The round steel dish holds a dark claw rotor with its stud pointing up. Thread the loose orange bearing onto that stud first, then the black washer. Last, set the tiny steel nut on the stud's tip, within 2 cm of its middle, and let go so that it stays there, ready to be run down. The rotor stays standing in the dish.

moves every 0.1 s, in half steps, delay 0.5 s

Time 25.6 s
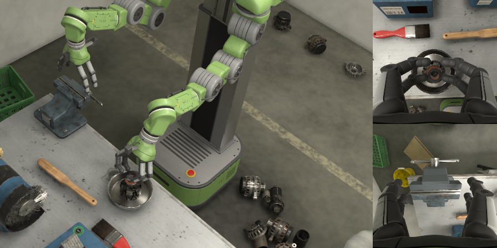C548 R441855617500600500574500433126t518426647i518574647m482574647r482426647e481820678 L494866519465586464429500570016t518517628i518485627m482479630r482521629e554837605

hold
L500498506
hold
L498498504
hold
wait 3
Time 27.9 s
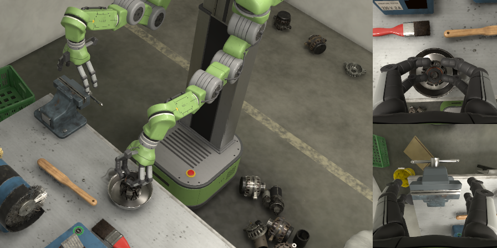C548 R441855617500600500574500433126t518426647i518574647m482574647r482426647e481820678 L494871519465586464429500570016t518517628i518485627m482479630r482521629e554840605

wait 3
L503500503t500502500i500498501m500505498r500495498
Lt500505501i500493502m500500499r500500501
Lt500507502i500490503m500497501r500503501
L500498503t500506502m500496501r500504501
Lr500504501
Lr500504501
L500498503
L498486504
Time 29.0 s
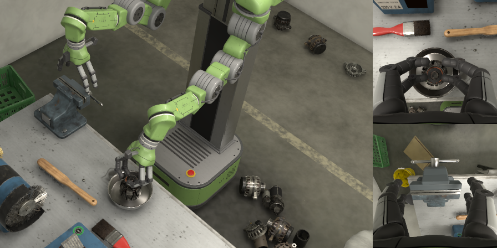C548 R441855617500600500574500433126t518426647i518574647m482574647r482426647e481820678 L494871519465586464429500570023t518520629i518481629m482479629r482522630e554840605

L492474507
L475468511497494503500r500499500
L453472516494486505500
L432488522490478506500
L420508527487472506500
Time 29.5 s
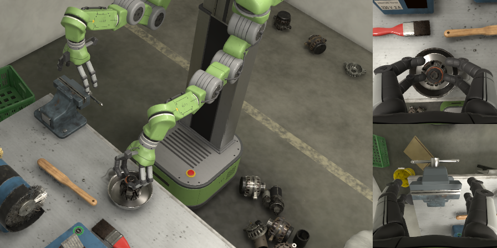C548 R441855617500600500574500433126t518426647i518574647m482574647r482426647e481820678 L494871519465586464429500570034t518525631i518475630m482475631r482526631e554840605

L414526529485470507500
L416532528485470507500
L419538525487470509500
L425542523485472510500
L437544522485476507500
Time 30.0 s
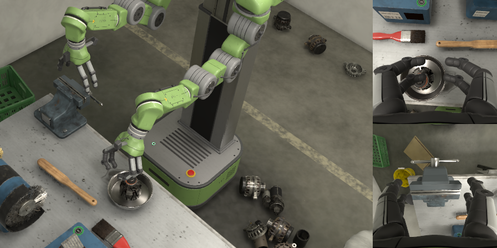C548 R441855617500600500574500433126t518426647i518574647m482574647r482426647e481820678 L482866522467583455421501561034t518525631i518475630m482475631r482526631e549838608

L453538517488480505500
L471528512493486504500
L485520507
L497514505498498501500
hold
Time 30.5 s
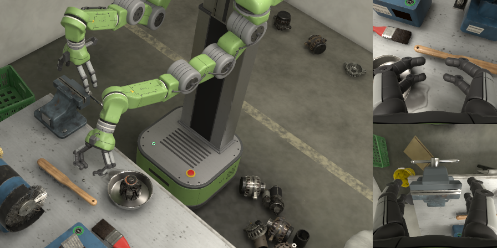C548 R441855617500600500574500433126t518426647i518574647m482574647r482426647e481820678 L461876527475575438407501538034t518525631i518475630m482475631r482525631e535841616

L504500502
hold
hold
hold
hold
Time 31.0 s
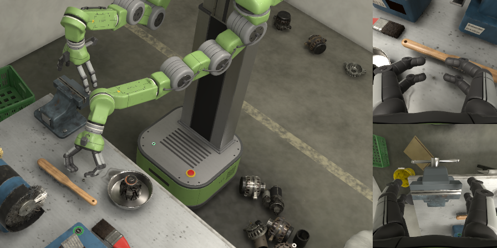C548 R441855617500600500574500433126t518426647i518574647m482574647r482426647e481820678 L455882529480571433404500529034t518525631i518475630m482475631r482525631e529841619

hold
L504496502
hold
L504498502
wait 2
L503516503500504500500t500497500i500503500m500503500r500497500
L504532505500506500500t500495500i500505500m500505500r500495500
L505542503500506500500m500505500r500495500
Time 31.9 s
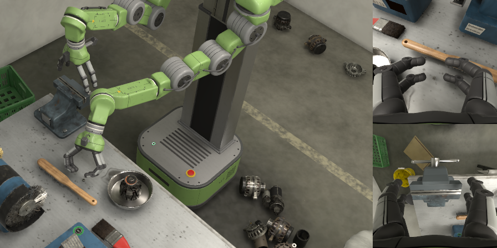C548 R441855617500600500574500433126t518426647i518574647m482574647r482426647e481820678 L455882529479571433404500530034t518525631i518475630m482475631r482525631e529841619

L504536502498506501500t500497500i500505500m500505500r500495500
L503524503t500498500i500503500
L503512503t500498500
Lt500500499i500503499m500503499r500496499
L503498503t500499500i500500501m500501500r500499500
Li500500501m500499500
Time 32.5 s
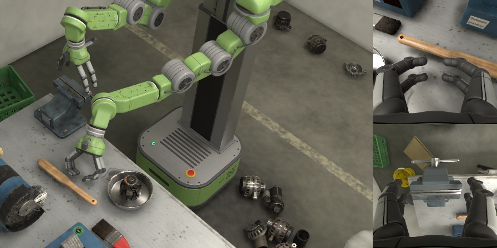C548 R441855617500600500574500433126t518426647i518574647m482574647r482426647e481820678 L455888529477571434405500533026t518521631i518479630m482479631r482522631e531844619

Li500499500r500501500
Lm500499500
hold
hold
L503498503t500495500i500505500m500505500r500495500
L503500503
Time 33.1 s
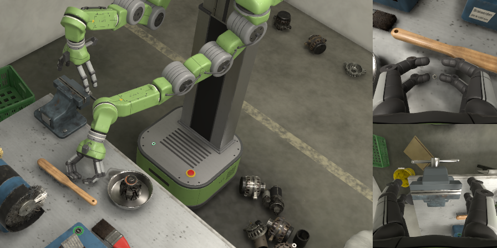C548 R441855617500600500574500433126t518426647i518574647m482574647r482426647e481820678 L455892529476571434406500534020t518518631i518482631m482482630r482517631e531847619

Lt500495500m500505500r500495500
Lt500497500i500505500m500505500r500495500
Lt500497500i500505500m500505500r500495500
Lt500497500i500505500m500505500r500495500
Lt500496500i500505500m500500501r500499500
Lt500496500i500505501m500499500r500500499
Lt500496499i500504500
Li500501500m500502499r500499500
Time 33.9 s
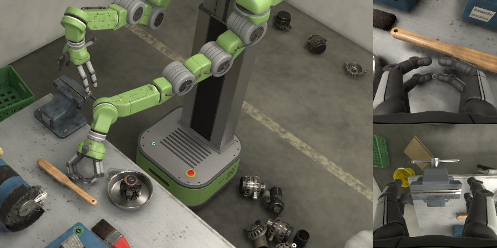C548 R441855617500600500574500433126t518426647i518574647m482574647r482426647e481820678 L455892529476571434406500534010t518513631i518487630m482487630r482512631e531847619

Lt500499498i500503497m500505497r500496498
Lm500505498
Li500503498
hold
Li500502499
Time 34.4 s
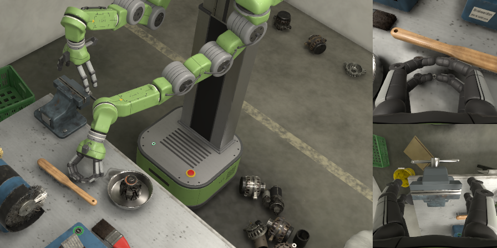C548 R441855617500600500574500433126t518426647i518574647m482574647r482426647e481820678 L455892529476571434406500534000t518508631i518494631m482488631r482510631e531847619

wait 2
L504488502
L507476502
L513458500
L523442496
L545428490
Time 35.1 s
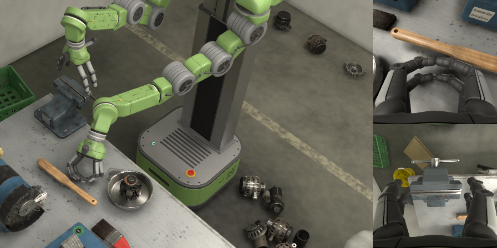C548 R441855617500600500574500433126t518426647i518574647m482574647r482426647e481820678 L455892529476571434406500534000t518508630i518495630m482490631r482510631e531847619

L565422483
L581428477
L591438474502500499500
L598452473
L600462472
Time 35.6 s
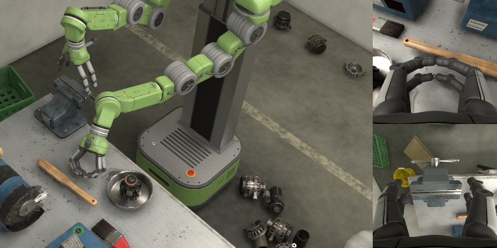C548 R441855617500600500574500433126t518426647i518574647m482574647r482426647e481820678 L457884529476571434406500534000t518508630i518495630m482490631r482510631e533846619

L590476475
L572488480
L549500487
L530506492
L514508498
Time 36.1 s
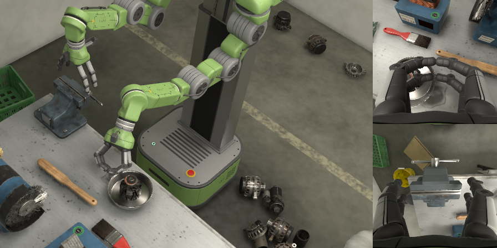C548 R441855617500600500574500433126t518426647i518574647m482574647r482426647e481820678 L481866522476571434406500535000t518508630i518495630m482490631r482510631e544848617

L506506500
Le499510496
hold
hold
hold
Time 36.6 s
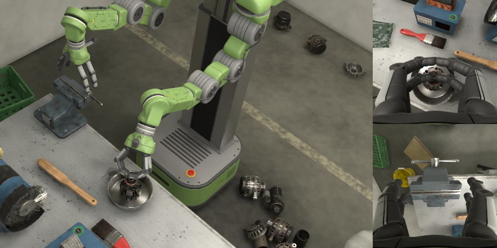C548 R441855617500600500574500433126t518426647i518574647m482574647r482426647e481820678 L495865518476571434406500535000t518508630i518495630m482490631r482510631e553851616

hold
hold
L500498503
L498498504
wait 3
L503504503
L501508504
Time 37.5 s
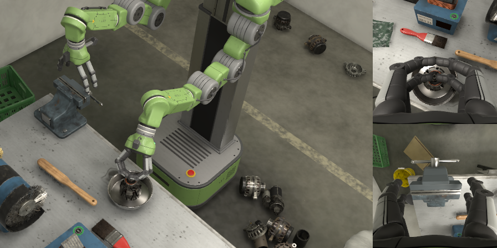C548 R441855617500600500574500433126t518426647i518574647m482574647r482426647e481820678 L495866517476571434406500534000t518508630i518495630m482490631r482510631e553852616

L501506504
L501502504
L501500502
hold
hold
hold
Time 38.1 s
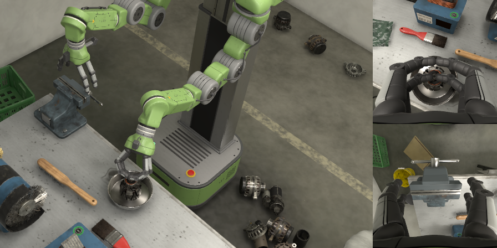C548 R441855617500600500574500433126t518426647i518574647m482574647r482426647e481820678 L495867518476571434406500534000t518508630i518495630m482490631r482510631e553853616

Lt500500499i500501499m500503498
Lt500503500i500496500m500500499r500501499
Lt500507501i500491501m500496500r500505500
Lt500507501i500490501m500494500r500506500
hold
Lm500497500
hold
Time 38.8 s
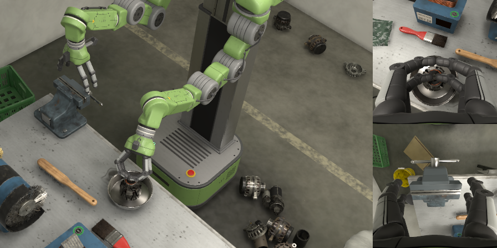C548 R441855617500600500574500433126t518426647i518574647m482574647r482426647e481820678 L495868518476571434406500534000t518508630i518495630m482490631r482510631e553853616

hold
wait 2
L501484504t500505500i500495500m500495500r500505500
L504468507t500511500i500489500m500490500r500511500
L509448513t500515501i500485500m500485500r500515500
L517436525t500512501i500487501m500487501r500513501
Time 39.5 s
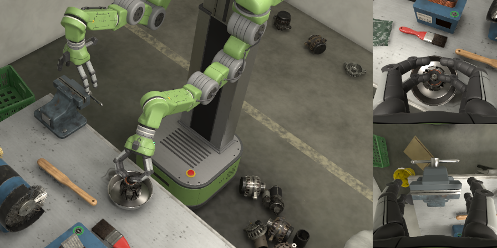C548 R441855617500600500574500433126t518426647i518574647m482574647r482426647e481820678 L495868518476571434406500534016t518516631i518484631m482484631r482516630e553853616

L527424543t500507501
L535424559
L537440558r500501501
L529462546
L517482525
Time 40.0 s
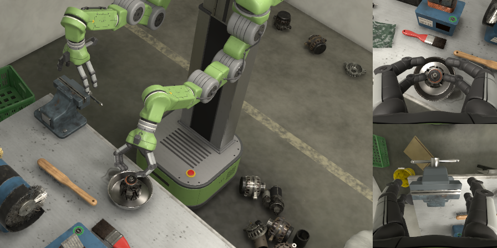C548 R441855617500600500574500433126t518426647i518574647m482574647r482426647e481820678 L496860519476571434406500534040t518529631i518473631m482473631r482527631e553851616

hold
hold
hold
hold
hold
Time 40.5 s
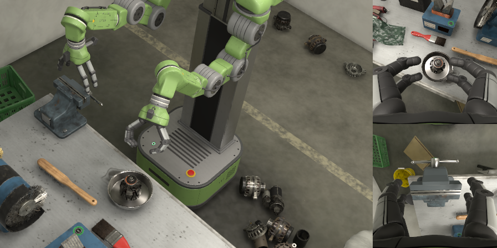C548 R441855618500600500574500433126t518426647i518574647m482574647r482426647e481820678 L504846531476571434406500534050t518533632i518467632m482467632r482533632e556848621

L501498504
hold
hold
hold
hold
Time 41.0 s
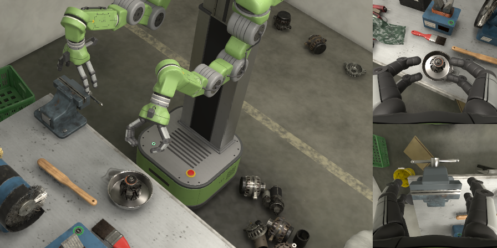C548 R441855617500600500574500433126t518426647i518574647m482574647r482426647e481820678 L504845532476571434406500534050t518533632i518467632m482467632r482533632e557848622

hold
hold
hold
hold
hold
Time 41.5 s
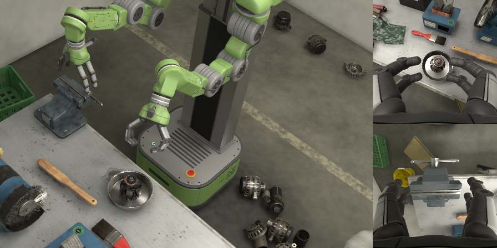C548 R441855617500600500574500433126t518426647i518574647m482574647r482426647e481820678 L504845532476571434406500534050t518533632i518467632m482467632r482533632e557848622

hold
hold
hold
hold
hold
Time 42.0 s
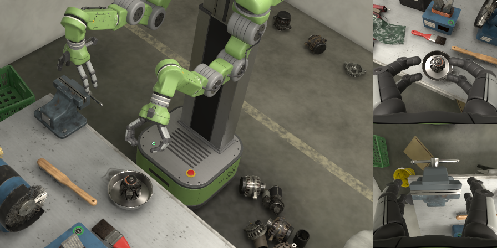C548 R441855617500600500574500433126t518426647i518574647m482574647r482426647e481820678 L504845532476571434406500534050t518533632i518467632m482467632r482533632e557848622

done
